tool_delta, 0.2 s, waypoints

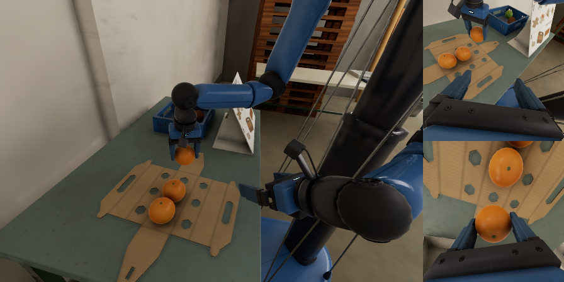R -65 408 533, -3 99 14, -97 0 -23, 71. L 143 324 326, -36 58 74, 90 0 43, 94. Base. Camera 521, 4 54 84, 100 -7 0

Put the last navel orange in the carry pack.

R513504515498501490495 L500500500 B500500500
